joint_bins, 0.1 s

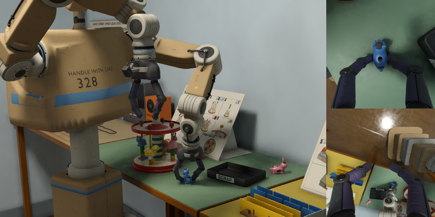R joints 135 6 -119 99 -60 40 5, 370 -109 1111, 0 0 -100, -100 4 0, 37, tips 0 -27 145, 0 27 146. L joints 85 12 -130 96 -66 5 40, 261 248 799, -27 26 -93, 69 73 0, 26, tips 0 21 146, 0 -21 147. Torso joints 551. Base. Camera 1138 -1079 1356, -58 79 -18, 81 59 -3

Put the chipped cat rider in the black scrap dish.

128 128 128 128 128 128 128 76 128 128 128 128 128 128 128 128 128 128 128 128 128 19 128 127 128 128 130 127 128 128 128 128
